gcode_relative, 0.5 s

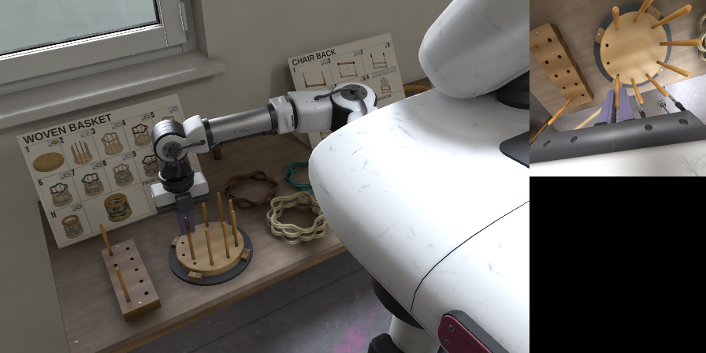R 680 221 145, 0 0 -100, -10 -100 0, 7. Base. Camera -59 389 813, 72 -36 -59, -47 -88 -5

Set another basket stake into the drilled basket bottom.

G91 G1 X0.3 Y-0.5 Z-8.1 A0.0 B0.0 C0.0 S0.1
